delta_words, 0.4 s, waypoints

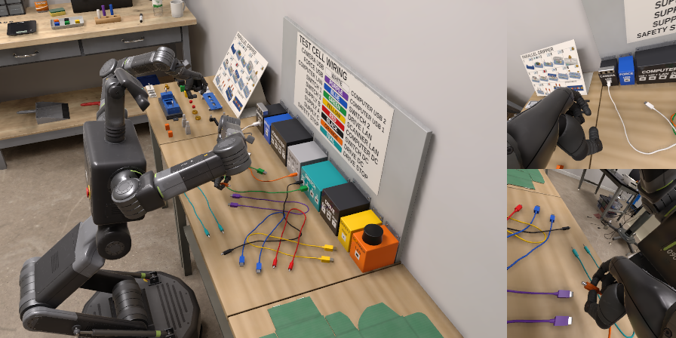R -108 1106 1391, 13 99 -8, -53 0 -85, 0, tips 17 39 104, 19 58 107, 6 45 63, -10 43 56, -22 42 51. L -225 941 1771, 20 97 -16, -63 0 -77, 12, tips 17 -28 107, 17 -66 108, 6 -43 74, -10 -40 66, -21 -39 59. Base. Camera 1183, 0 59 81, 100 0 0

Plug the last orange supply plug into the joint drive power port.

R right 79 up 31 near 61 tipnear 1 ccw 27 tipright 2t504517490i504480486m500500500r500499500l501499500 L up 1 tipaway 0 close 1t500500500i500500500m500500500r500500500l501500500 B500500500
